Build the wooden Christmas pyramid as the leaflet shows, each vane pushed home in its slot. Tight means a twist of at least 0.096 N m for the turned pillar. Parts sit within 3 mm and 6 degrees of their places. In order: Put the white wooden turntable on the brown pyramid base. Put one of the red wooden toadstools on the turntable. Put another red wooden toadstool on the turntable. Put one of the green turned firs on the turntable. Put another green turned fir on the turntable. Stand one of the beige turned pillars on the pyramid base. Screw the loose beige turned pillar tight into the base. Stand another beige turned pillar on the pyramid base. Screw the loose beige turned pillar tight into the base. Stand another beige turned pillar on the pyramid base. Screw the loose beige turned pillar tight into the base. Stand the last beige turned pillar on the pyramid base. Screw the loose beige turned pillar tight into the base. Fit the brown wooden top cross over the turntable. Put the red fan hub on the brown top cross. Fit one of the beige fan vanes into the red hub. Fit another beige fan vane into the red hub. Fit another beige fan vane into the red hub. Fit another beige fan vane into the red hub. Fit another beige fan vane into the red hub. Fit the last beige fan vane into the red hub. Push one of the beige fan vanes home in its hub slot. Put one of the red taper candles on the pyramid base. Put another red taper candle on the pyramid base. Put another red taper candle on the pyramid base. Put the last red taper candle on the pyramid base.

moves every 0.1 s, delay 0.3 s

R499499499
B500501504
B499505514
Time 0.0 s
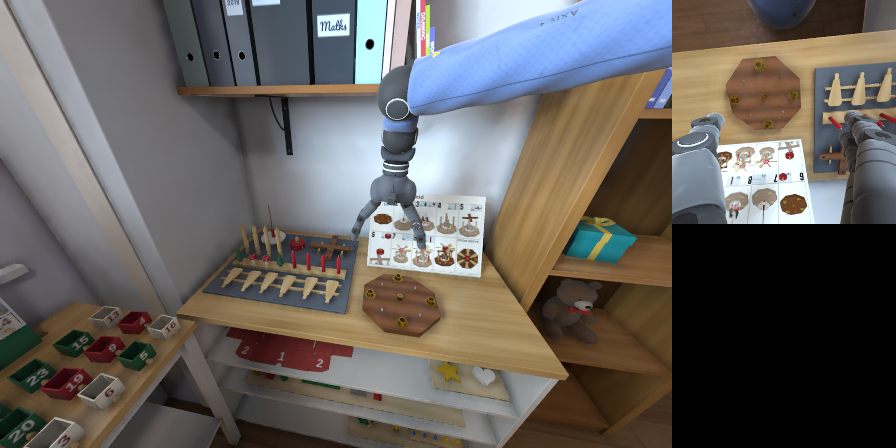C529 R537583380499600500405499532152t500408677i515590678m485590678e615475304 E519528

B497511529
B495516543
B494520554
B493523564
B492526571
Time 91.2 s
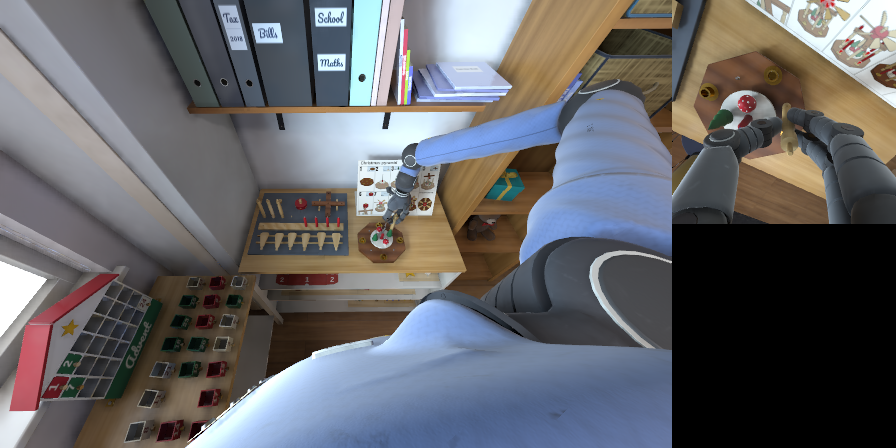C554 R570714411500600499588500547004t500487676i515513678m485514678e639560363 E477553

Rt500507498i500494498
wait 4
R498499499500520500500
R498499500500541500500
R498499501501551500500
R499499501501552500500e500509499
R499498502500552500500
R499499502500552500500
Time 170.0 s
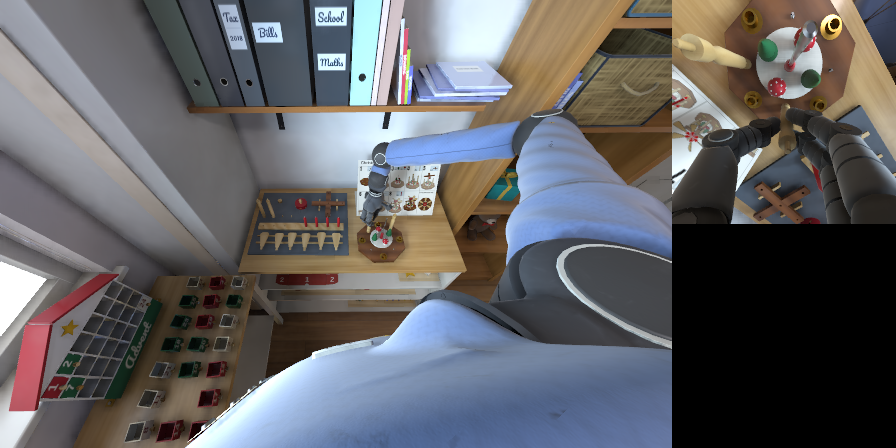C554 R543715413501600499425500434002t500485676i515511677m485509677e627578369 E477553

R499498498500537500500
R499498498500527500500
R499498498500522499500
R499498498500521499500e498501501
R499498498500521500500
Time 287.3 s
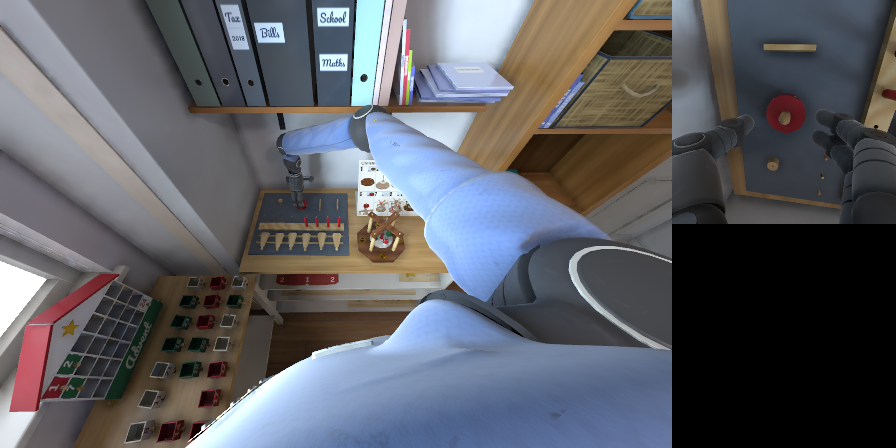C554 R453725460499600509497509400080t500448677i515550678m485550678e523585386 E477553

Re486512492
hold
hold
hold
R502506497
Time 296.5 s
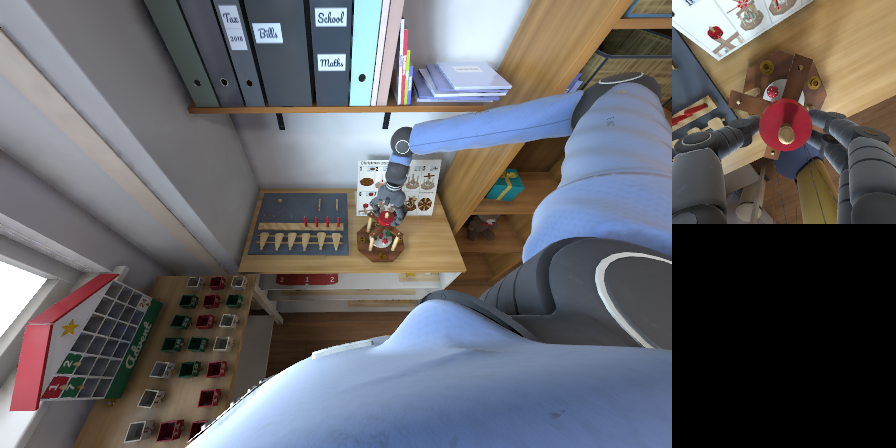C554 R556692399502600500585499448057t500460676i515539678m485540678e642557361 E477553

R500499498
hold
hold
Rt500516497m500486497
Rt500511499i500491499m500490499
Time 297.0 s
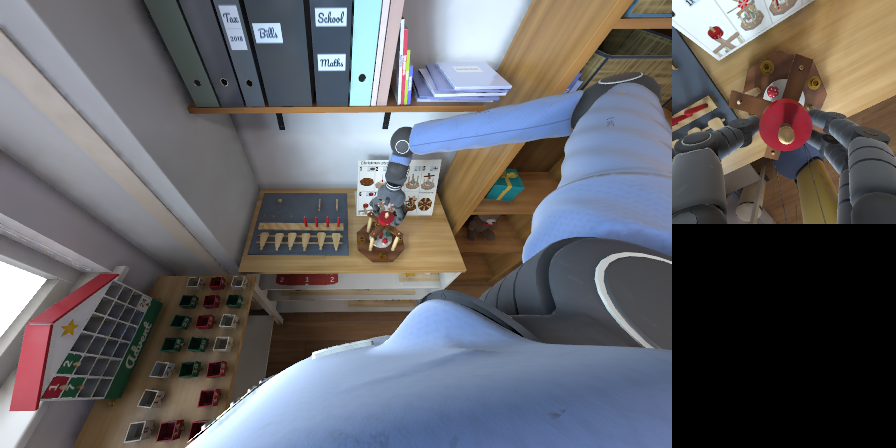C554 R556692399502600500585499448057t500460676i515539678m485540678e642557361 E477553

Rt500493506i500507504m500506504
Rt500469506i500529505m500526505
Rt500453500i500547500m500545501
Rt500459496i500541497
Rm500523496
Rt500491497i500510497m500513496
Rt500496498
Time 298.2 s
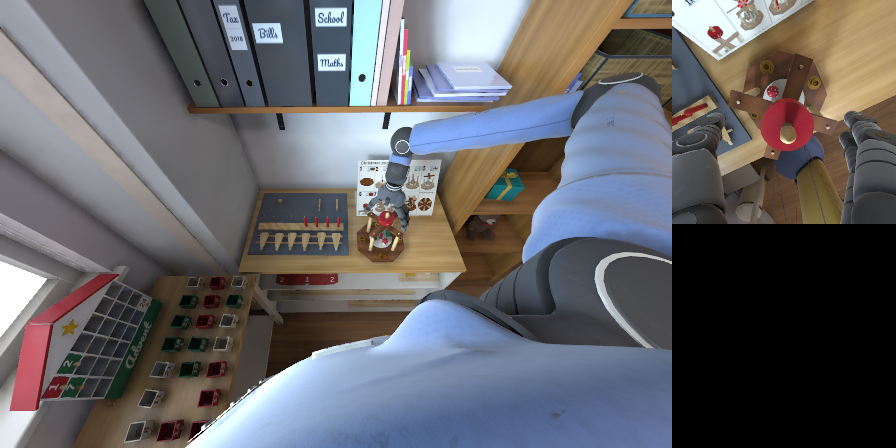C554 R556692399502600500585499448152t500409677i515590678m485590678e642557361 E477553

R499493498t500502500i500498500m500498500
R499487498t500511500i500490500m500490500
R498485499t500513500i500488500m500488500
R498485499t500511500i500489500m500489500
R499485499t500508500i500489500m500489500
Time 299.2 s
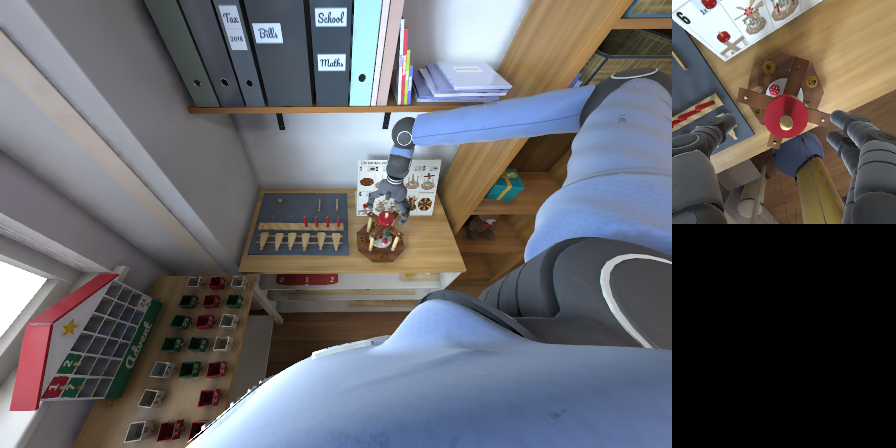C554 R555684399502600501585499448122t500426677i515570679m485570678e643554360 E477553

R474498487501490500500t500508500i500489500m500488500e485500512
R470501487501488500500t500509500i500489500m500488500e481499515
R466502489500487500500t500509500i500489496m500488495
R464504492500486500500t500509500i500488490m500488489
R464506498500485500500t500509500i500488485m500487483
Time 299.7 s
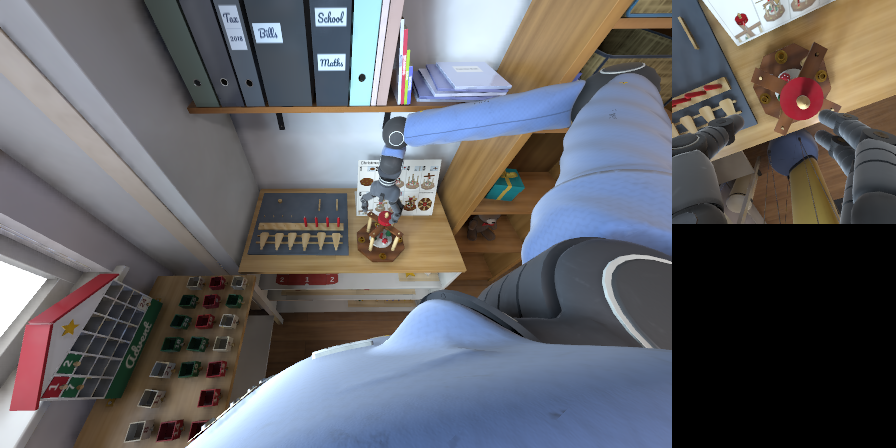C554 R545682395501600502591500460095t500436677i515553678m485553678e639553363 E477553

R464508503499484500500t500509499i500490485m500493489
R466511506499485500500t500511493i500497493m500497493
R467514508500486500500t500512487i500498496m500498497
R469517509500487501500t500512484e470507515
R470519510500488501500t500509494i500497498m500497498
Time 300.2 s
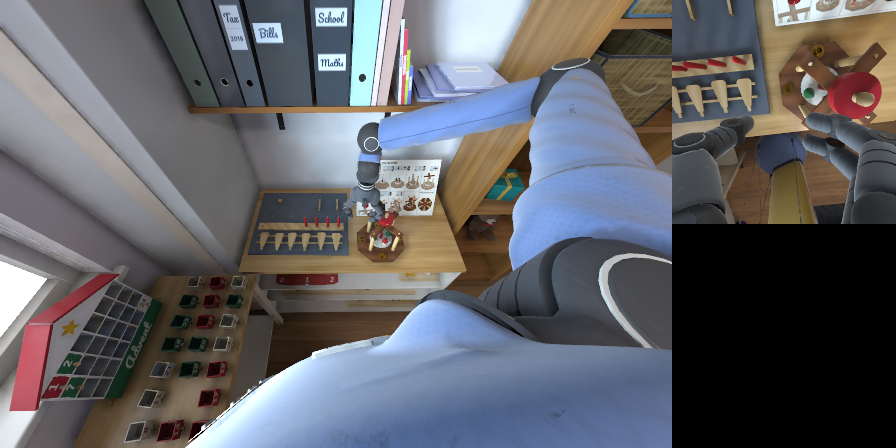C554 R527686394501600501599499486062t500450676i515535662m485535662e624555374 E477553

R473522509500489501500t500499501i500499500m500500499
R476526508500490501500t500500498
R480528507500492501500t500501497i500499500m500499500
R482530506500494501500t500506497i500496498m500496499
R486531504500495501500t500501498i500501500m500500501
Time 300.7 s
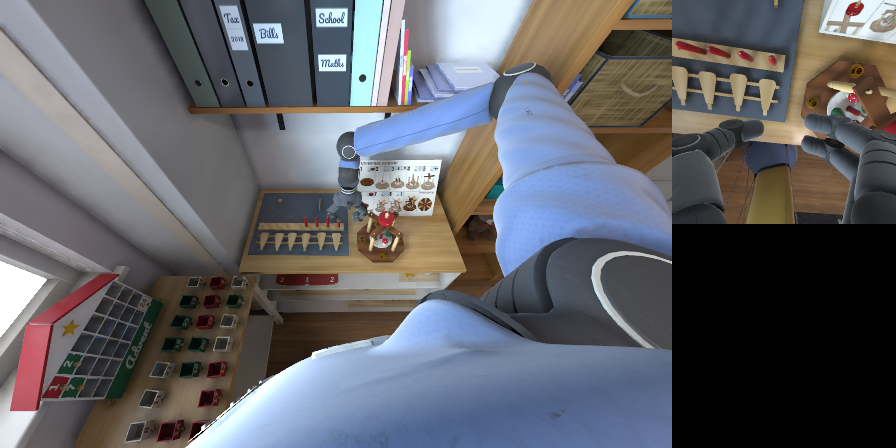C554 R512697399501600501600499508048t500463665i515533660m485533659e606560383 E477553

R489532503501497501500t500500498
R492531502501498501500e486518502
R494529501
R495525500m500501500
R497523499500499500500
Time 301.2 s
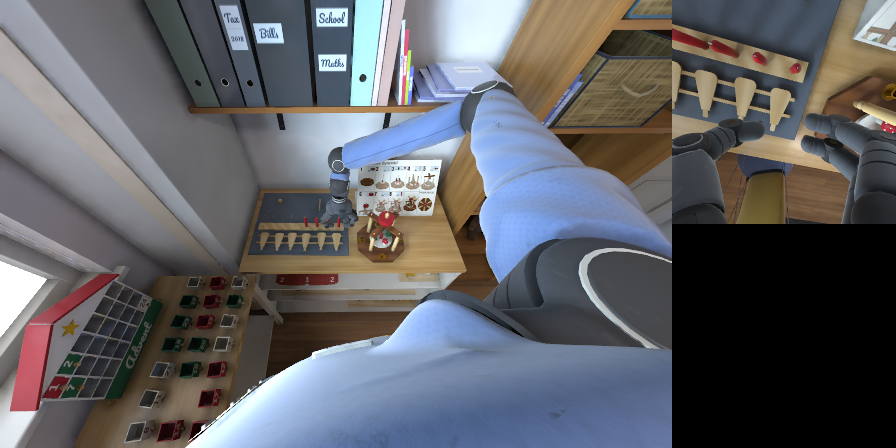C554 R504714402500600500598500518045t500465659i515533660m485532660e595569386 E477553

R498520499
R498518499
R499515499
R499513499501501501500
R500510498
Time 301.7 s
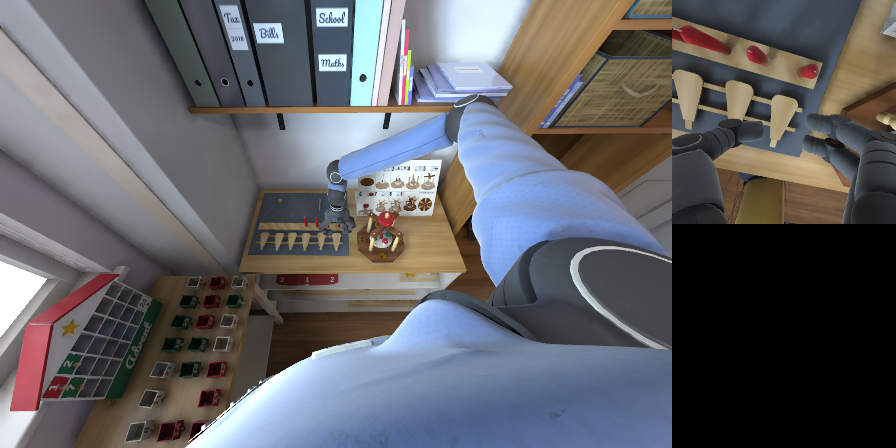C554 R503728403500600499598501519046t500465659i515534660m485533660e589577386 E477553

R500507499
R500505500
R500504499
hold
hold
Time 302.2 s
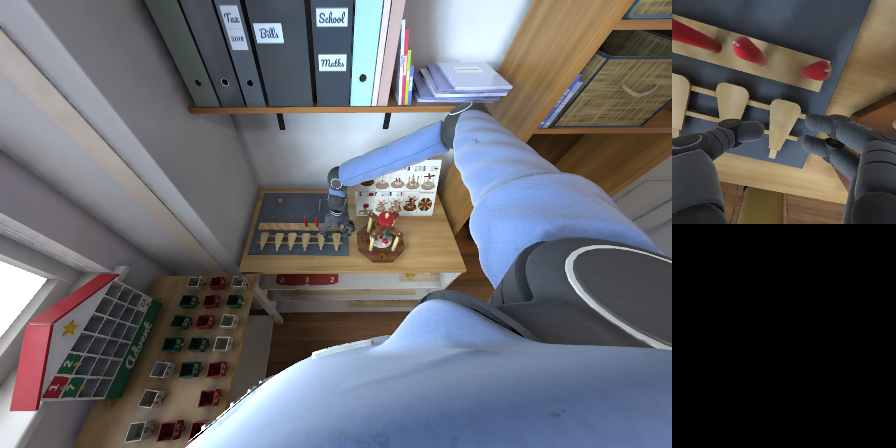C554 R502734403499600500598501518046t500465659i515534660m485533660e588582386 E477553

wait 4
R501499499
hold
hold
hold
R499502499
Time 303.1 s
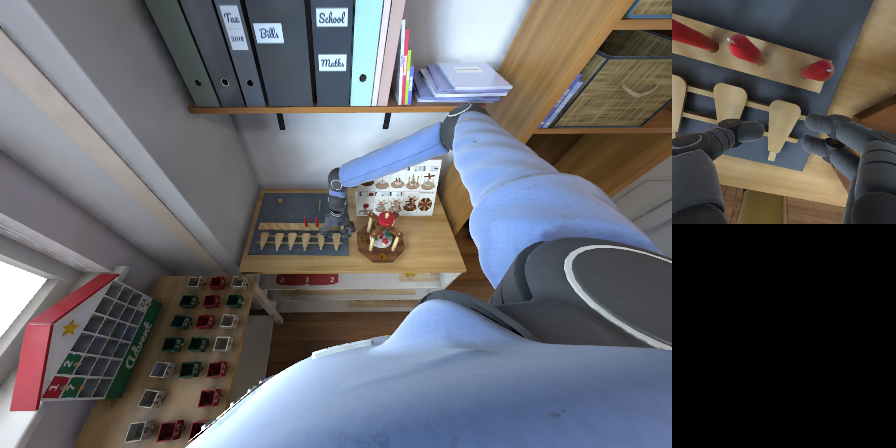C554 R503735403499600500598501518046t500465659i515534660m485533660e588583385 E477553

R499506500
R500508500
R500508501500499499500
R500507501
R500505500
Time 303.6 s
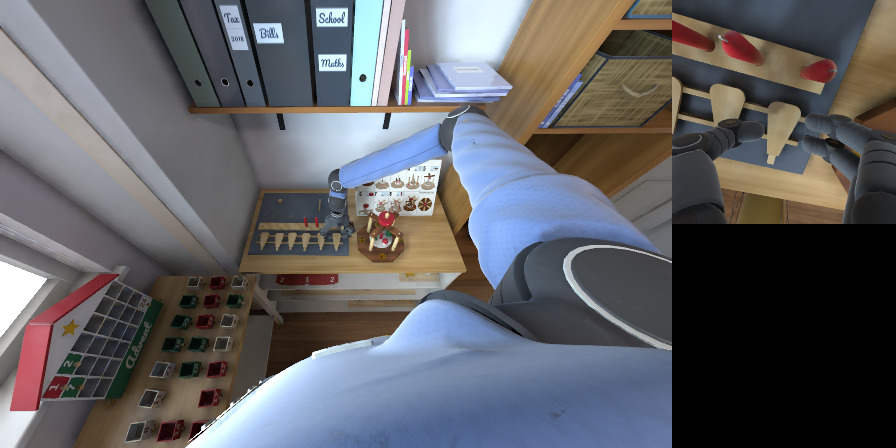C554 R503737404499600500598501518046t500465659i515534660m485533660e587584385 E477553

R500502500501500500500
Rt500503500i500496500m500496500
Ri500495500m500495500
Rt500503500i500495500m500495500
Rt500506500i500495500m500495500
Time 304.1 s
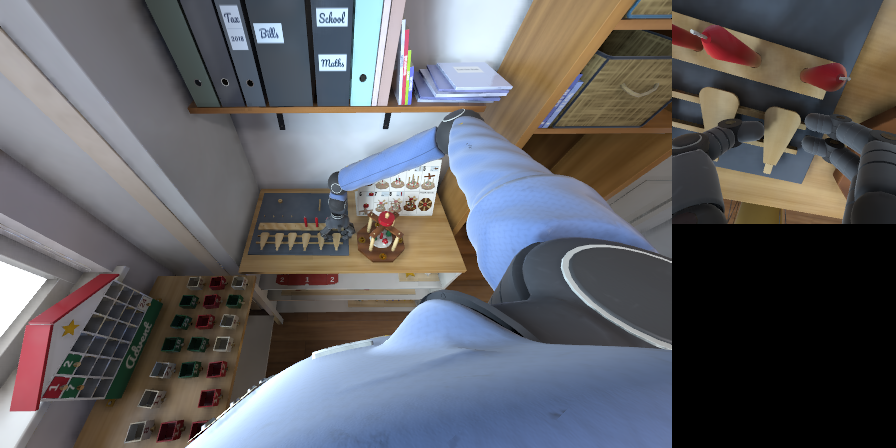C554 R503741404500600500598500519046t500465659i515534660m485533660e585586385 E477553

Ri500495500m500495500
Rt500499500i500499500m500495500
Rm500495500
Ri500500499m500495500
Rm500495500
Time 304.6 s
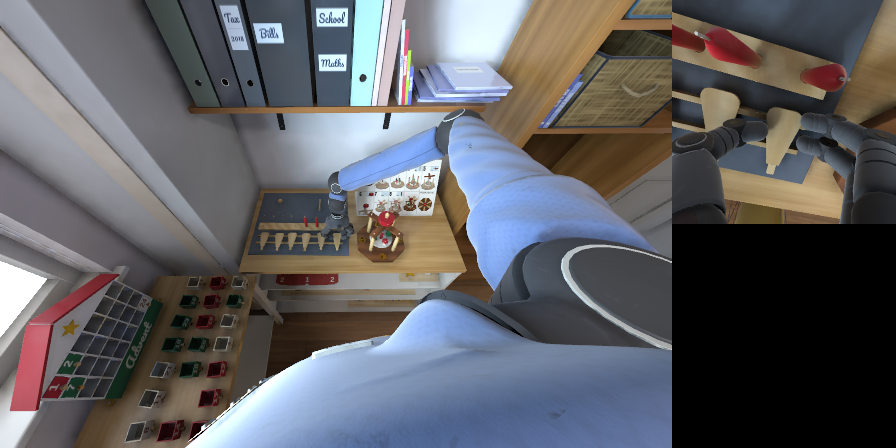C554 R503740404499600500598500519035t500470660i515529661m485526660e585586385 E477553

Rm500495500
Rm500495500
Rt500503499m500500499
Rt500505499i500498500m500499499
Rt500506498
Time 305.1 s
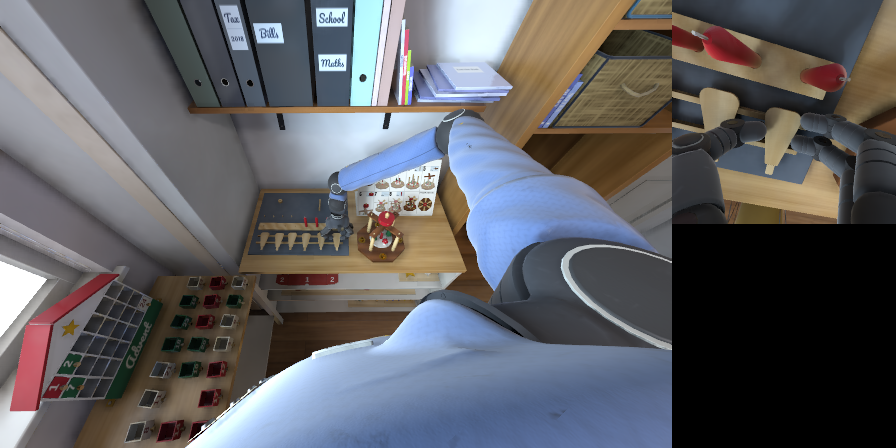C554 R503740404499600500598500519034t500467659i515528660m485519660e585586385 E477553

Ri500497500m500497499
Ri500497499m500496498
Rt500504499
Rt500505499i500496499
hold
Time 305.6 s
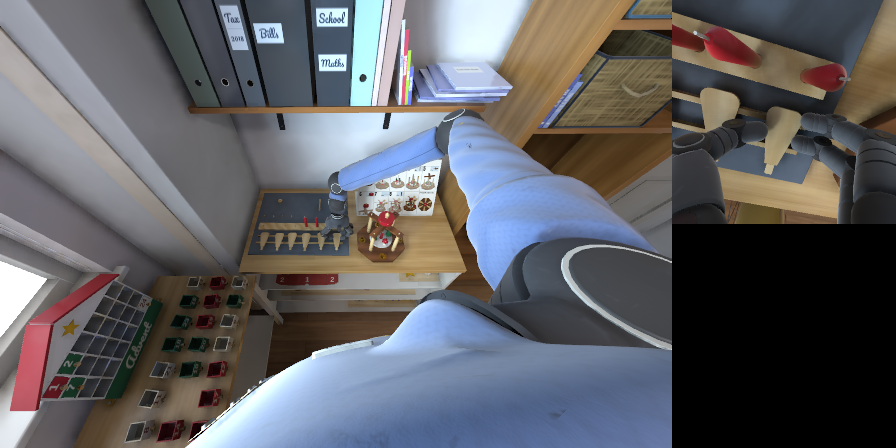C554 R503740404499600500598500519033t500469659i515528660m485520661e585586385 E477553

R500496498
R500492498
R499488499
R499483499500501501500
R501473499500501502500e511484501
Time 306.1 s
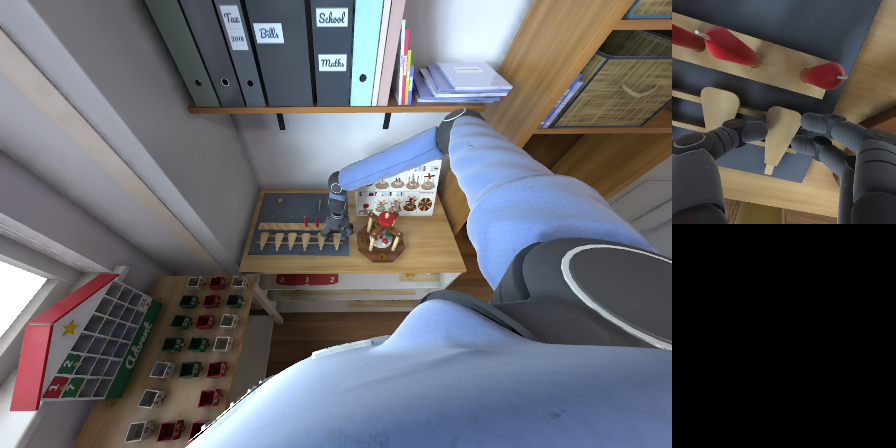C554 R503740404499600500598500519032t500470659i515528660m485520660e586586385 E477553

R503462500501501503500
R507449503501502505500
R513442506501502506500t500505497i500496498m500496498
R522442512500502508500t500506497i500495498m500495498
R531448517500501510500
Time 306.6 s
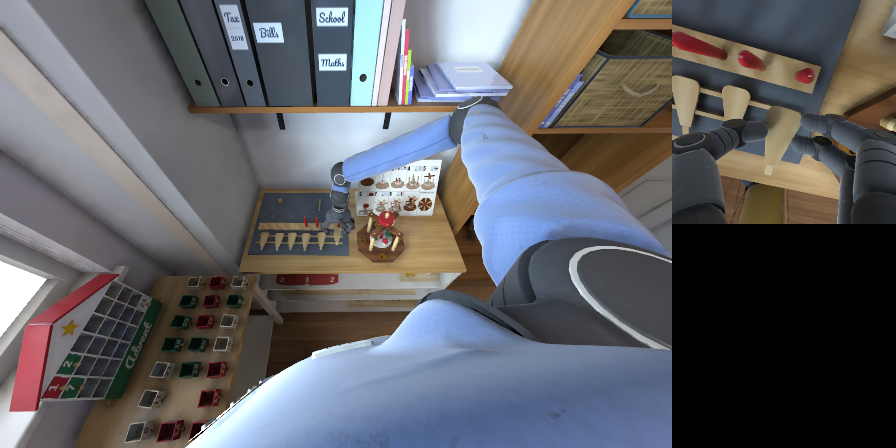C554 R504726404496600502598504518032t500469660i515528660m485520660e592578385 E477553

R542460522500500512500
R550470527500499514500e564486465
R555480529500499515500
R557485529500500515500
R556492525501500514500
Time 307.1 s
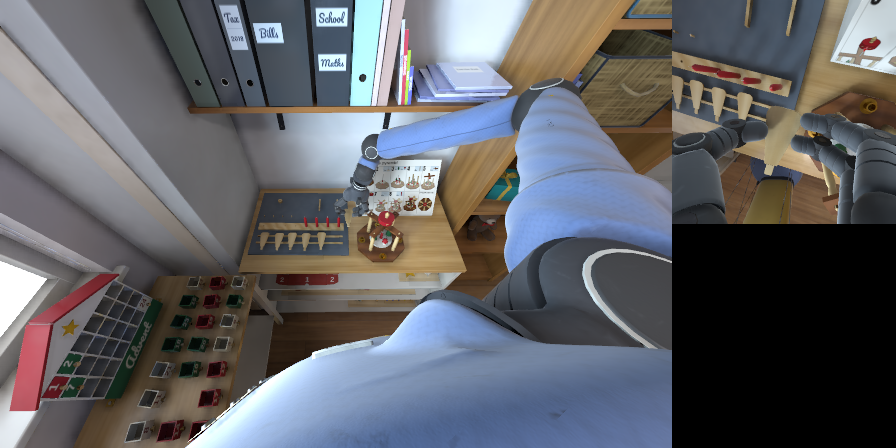C554 R519701413479598503597521516032t500469659i515528660m485519660e621564375 E477553

R552495523502500514500i500496498m500496498
R545498518502500513500t500505498m500496499
R539499513501500512500e520503481
R528499507501500511500i500496499m500497499
R519499501501501510500
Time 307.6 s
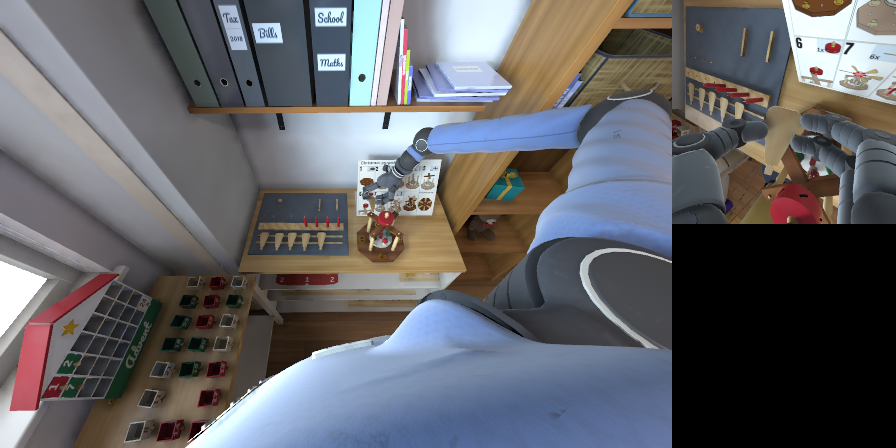C554 R546695428454589504588544518032t500469659i515528660m485519660e647562355 E477553

R509499495500501506500
R502499491
R498498493
hold
hold
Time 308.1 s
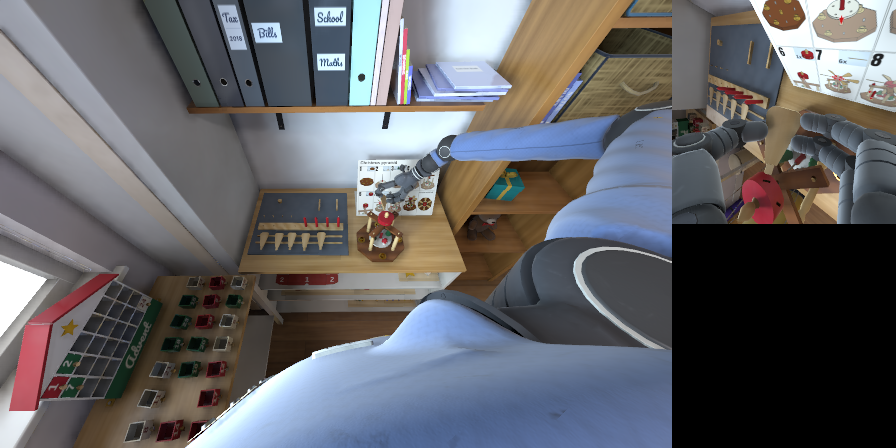C554 R557695430441581505580558518032t500469659i515528660m485519660e656563346 E477553

hold
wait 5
R500499498501500501500
R502499496
R502499495
R500498496
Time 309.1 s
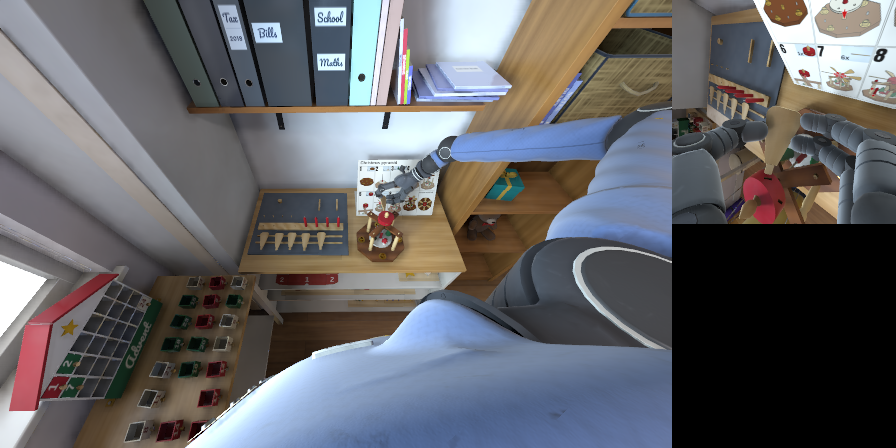C554 R557695429441581505580557517032t500469659i515528660m485519660e657563346 E477553

R499499496
R499499496
hold
R499498497
R499498497
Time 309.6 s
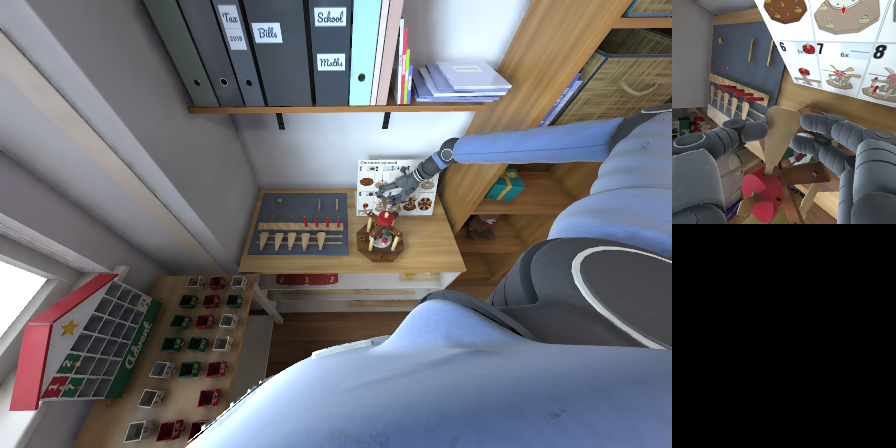C554 R558695428440580505579558518032t500469659i515528660m485519660e658563344 E477553

R499498496
hold
R499498497
R499498497
R500498496500500501500
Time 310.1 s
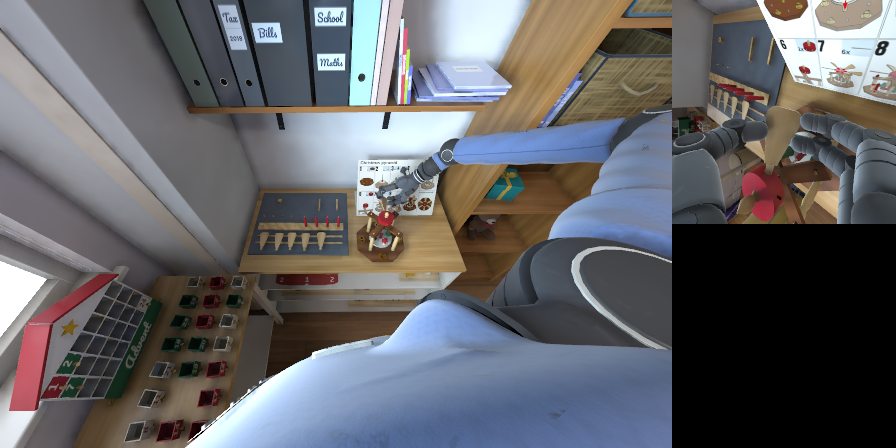C554 R558695427440580505579558518032t500469659i515528660m485519660e658563344 E477553

R500498496
R500498496501501501500
R500498499500500500500
R500499499500500500500t500506497
Ri500496498
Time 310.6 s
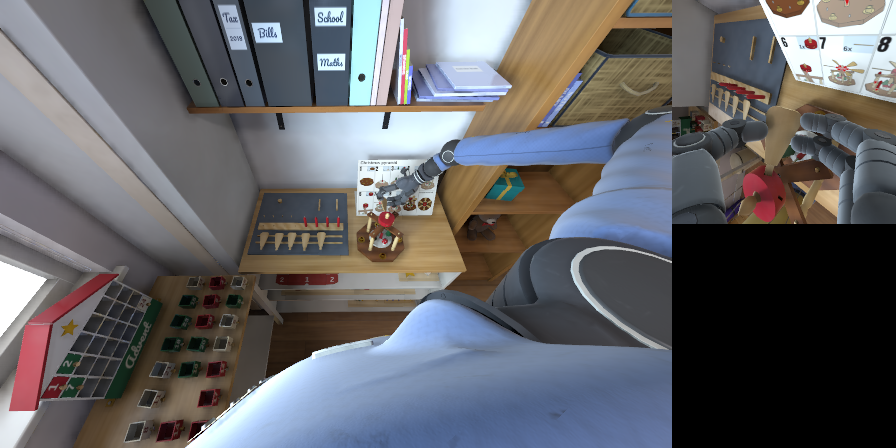C554 R558695425440580505579559518032t500469659i515528660m485519660e659563343 E477553

hold
hold
hold
R500498501t500505498
R500498503
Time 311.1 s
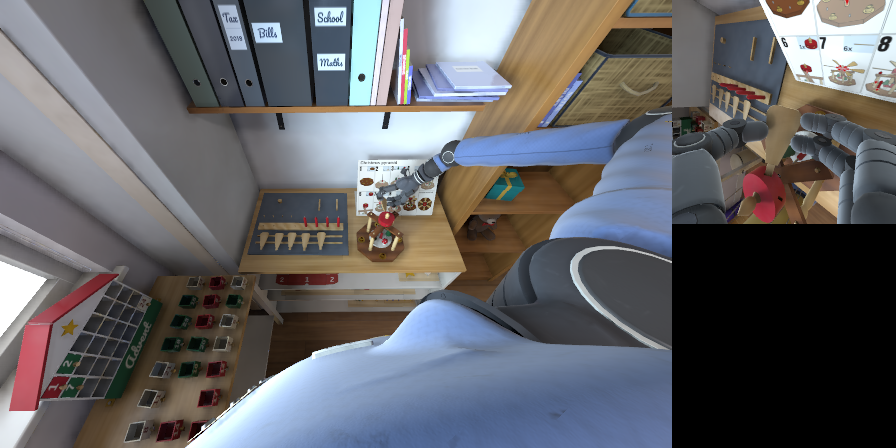C554 R558695425439579506579559518032t500470659i515528660m485519660e659563343 E477553

R499498504
R499498503
hold
hold
hold
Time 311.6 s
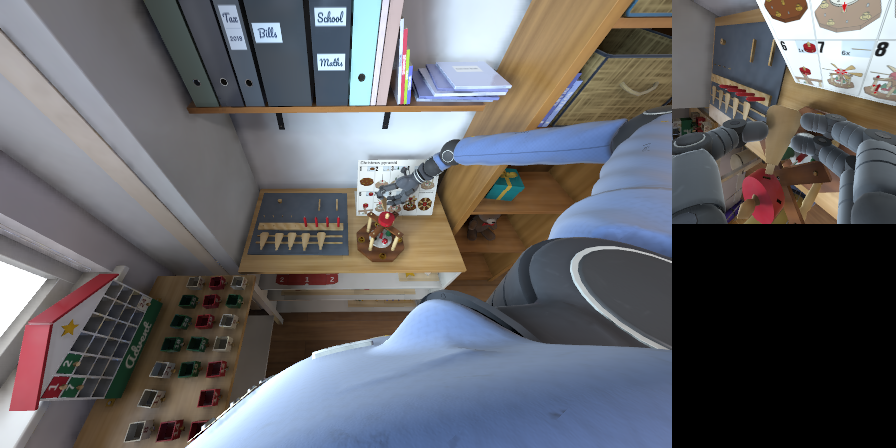C554 R558695427439579506579559518032t500470659i515528660m485519660e659563344 E477553

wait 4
R499498498501500500500
R500496496502501501500
R500496495
R500497495501501501500
R499498497500500501500
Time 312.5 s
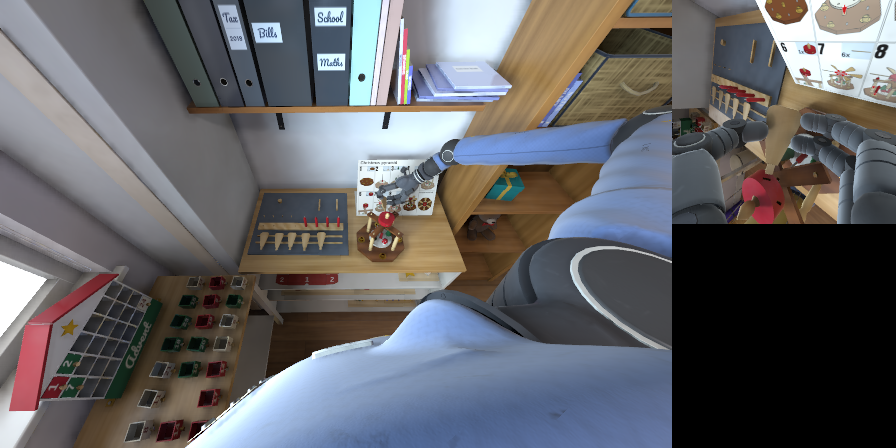C554 R558695427439579507579559518032t500470659i515528660m485519660e658563344 E477553

R500499497
R499499497
R500498496
hold
R500498497
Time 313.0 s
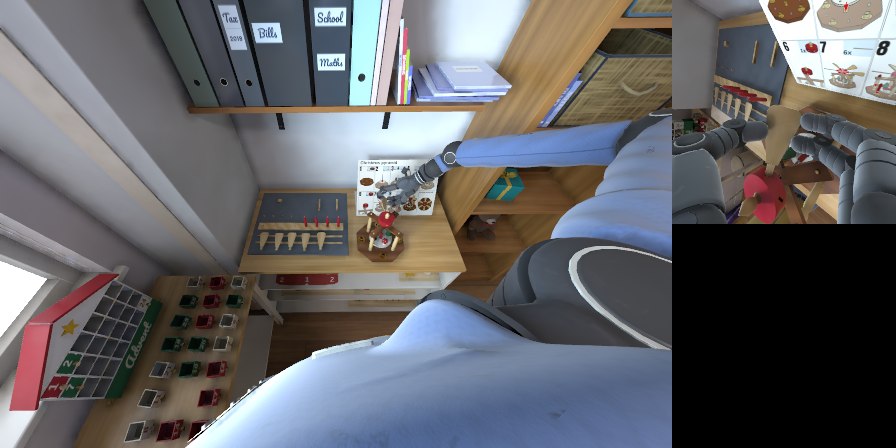C554 R558695426438578508578560518032t500470659i515528660m485519660e660563342 E477553

R499499497
R499499496
R499498496
R499498496
R499498496501500501500
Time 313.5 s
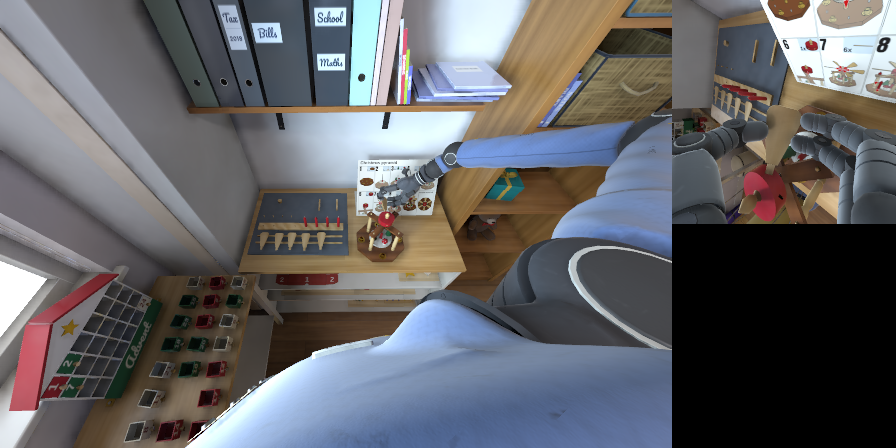C554 R558695425438578508578560518032t500470659i515528660m485519660e660563341 E477553

R499498496501501501500
R500498495
R499498495
R499498496501500500500
R499498496
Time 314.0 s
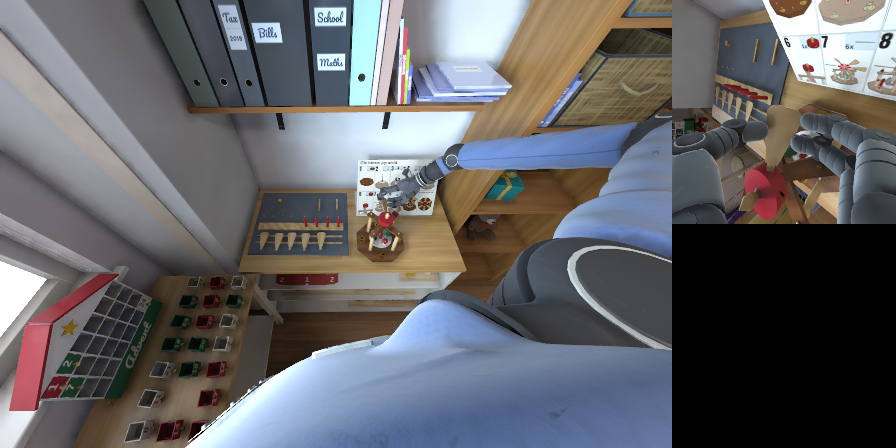C554 R558695424437578509578561518032t500470659i515528660m485519660e661563340 E477553

R499498495
R499498495
R499498495
R499498495
R499498495
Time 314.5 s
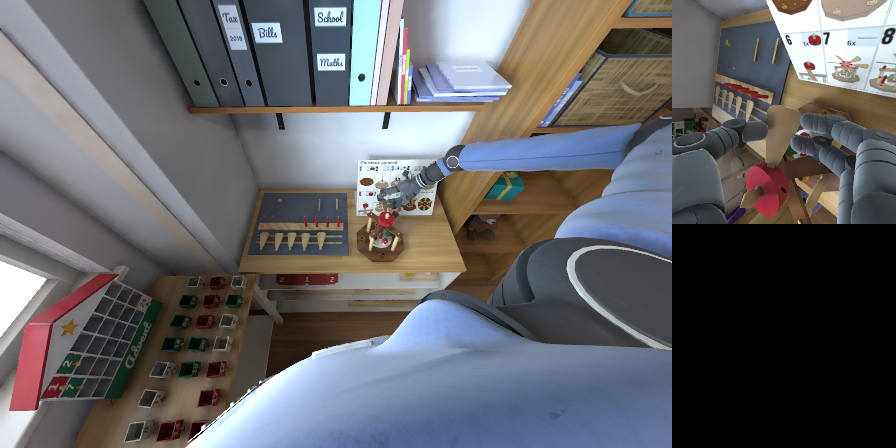C554 R558695422437577509578560518032t500470659i515528660m485519660e662563339 E477553

R499499496
R500498499
hold
hold
hold
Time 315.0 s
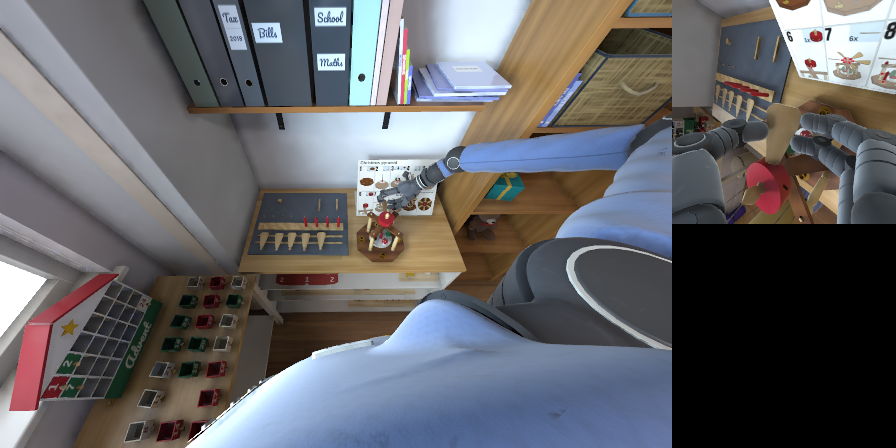C554 R557695421437577509578560518031t500470659i515528660m485519660e663563338 E477553

R499498499
hold
R500498499500501500500m500498500
R502499499499504500500
R505500498498508501500
R509499496498513501500
R513498494500519500500
R516498491500523500500
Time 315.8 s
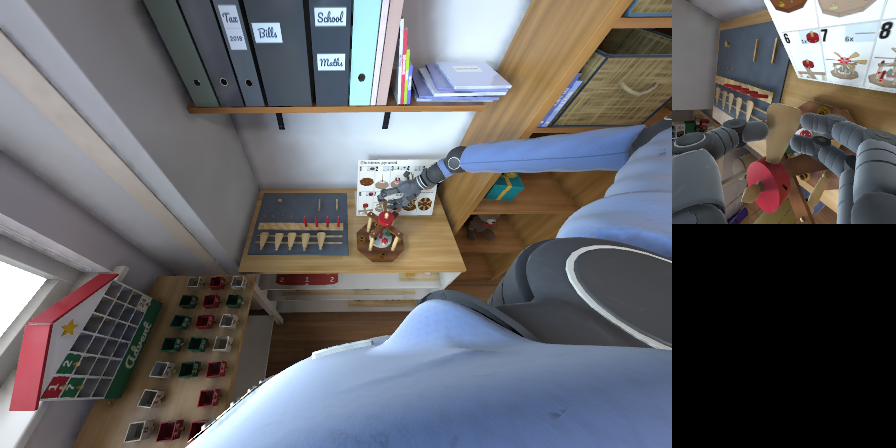C554 R558695421438577511578561515031t500470659i515528660m485519661e663563338 E477553

R517498489501526500500m500498499
R518499487501529500500t500505497i500495498m500497498
R517499486501530500500t500506497
R515499484500529500500
R513499484500527500500
